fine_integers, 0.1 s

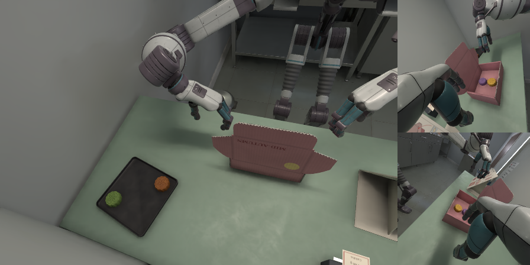R 673 -335 1035, -1 0 -100, 3 100 0, 78, tips 22 9 154, 30 107 154, 6 107 155. L 632 60 1091, 9 -10 -99, -70 70 -14, 70, tips 21 -13 153, 30 -103 154, 6 -103 154. Base. Camera 1103 -133 1654, -49 -30 -82, -33 93 -14
67287,-33482,103541,-531,-31334,-68,7817,2168,852,15354,3033,10674,15446,578,10742,15478,63163,6003,109130,-11785,28509,-1960,6998,2131,-1289,15309,3017,-10320,15426,599,-10334,15406,0,0,0

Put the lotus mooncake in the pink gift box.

68084,-35595,103441,-3666,-31112,54,7861,2177,822,15353,3030,10698,15446,581,10767,15481,63170,6050,109119,-11790,28513,-1947,7008,2145,-1325,15307,3014,-10342,15426,603,-10351,15408,16,-1,-2
